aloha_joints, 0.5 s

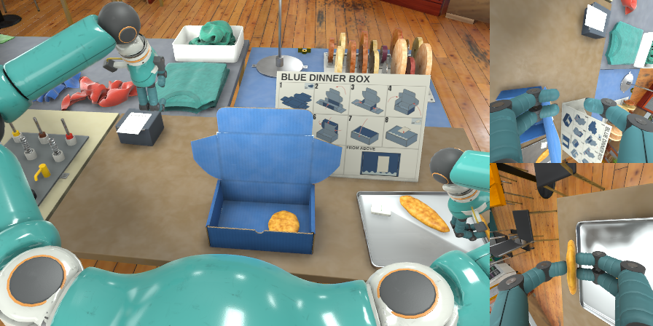R joints 101 94 -105 110 68 -84 -48, 415 -540 85, 0 -58 -81, 0 81 -58, 8, tips 0 -13 128, 12 12 130, -12 13 130. L joints 114 70 -65 96 89 -90 -130, 573 209 342, 45 -3 -89, 89 -3 45, 32, tips 0 25 129, 12 -24 131, -12 -24 130. Torso joints 452. Base. Camera -196 -77 805, 75 10 -65, 9 -99 -5
[1.982, 1.219, -1.136, 1.673, 1.558, -1.566, -2.261, 0.25, 0.000, 0.025, 0.129, 0.012, -0.024, 0.131, -0.012, -0.024, 0.130, 1.758, 1.643, -1.840, 1.925, 1.178, -1.474, -0.834, 0.06, 0.000, -0.013, 0.128, 0.012, 0.012, 0.130, -0.012, 0.013, 0.130, 0.452, 0.000, 0.000, 0.000]

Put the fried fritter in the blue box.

[1.983, 1.220, -1.136, 1.674, 1.559, -1.568, -2.261, 0.26, 0.000, 0.026, 0.130, 0.012, -0.024, 0.131, -0.012, -0.023, 0.130, 1.861, 1.465, -1.785, 2.020, 1.320, -1.646, -0.620, 0.00, 0.000, -0.009, 0.127, 0.012, 0.008, 0.129, -0.012, 0.009, 0.129, 0.451, 0.000, 0.000, 0.000]
